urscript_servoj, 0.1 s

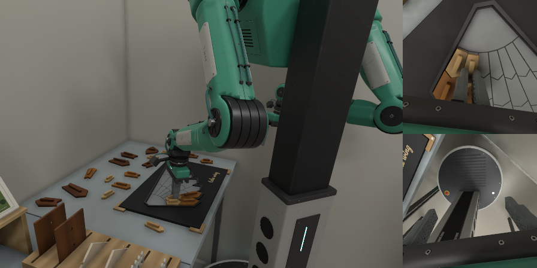R joints -40 3 -18 132 0 -91 9, 176 -132 179, -2 15 -99, 12 -98 -16, 110. L joints -45 4 2 112 1 -67 93, 132 297 37, -1 6 -100, 100 2 -1, 7. Torso joints 945. Base. Camera -623 543 561, 86 -38 -34, -38 -92 7
servoj([-0.7062, 0.0581, -0.3143, 2.3082, -0.0026, -1.5963, 0.1591]) # right
rq_move(0) # right
servoj([-0.7856, 0.0748, 0.0338, 1.9502, 0.0133, -1.1757, 1.6160]) # left
rq_move(239) # left
set_torso([0.945])
set_base([0.000, 0.000, 0.0000])

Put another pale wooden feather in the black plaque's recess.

servoj([-0.7864, 0.0733, 0.0325, 1.9494, 0.0116, -1.1738, 1.6165]) # left
rq_move(204) # left
set_base([0.000, 0.000, -0.0004])
